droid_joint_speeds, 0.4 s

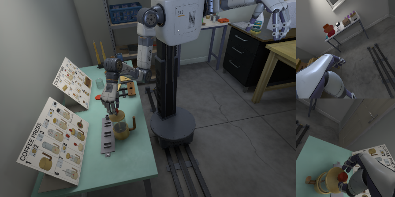R joints 4 10 55 121 12 -96 -12, 339 -561 200, -1 -1 -100, 78 -62 -1, 34, tips 15 22 124, 24 71 125, 6 72 125, -10 40 66, -22 39 59. L joints 105 12 -74 80 66 -97 63, 610 -12 544, 0 0 -100, -100 0 0, 96, tips 15 12 123, 21 -106 124, 4 -106 125, -13 -107 122, -28 -104 102. Torso joints 778. Base. Camera 1015 -647 776, -72 29 -63, 43 90 -8

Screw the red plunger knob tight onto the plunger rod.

[-0.32, 0.67, -0.02, -0.65, 1.57, -0.21, -1.35, 0.64, 0.000, 0.000, 0.000, 0.000, 0.000, 0.000, 0.000, 0.000, 0.000, 0.000, 0.000, 0.000, 0.000, 0.000, 0.000, 0.00, 0.00, 0.00, 0.01, 0.00, 0.00, 0.00, 0.00, 0.000, 0.000, 0.000, 0.000, 0.000, 0.000, 0.000, 0.000, 0.000, 0.000, 0.000, 0.000, 0.000, 0.000, 0.000, 0.001, 0.000, 0.000, 0.000]
